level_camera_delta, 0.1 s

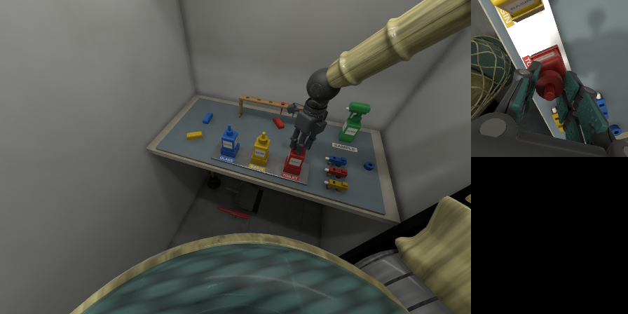R 239 480 469, 0 100 0, 85 0 53, 34. Camera 644, 0 76 65, 100 0 0

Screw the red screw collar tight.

R499501499500515500492
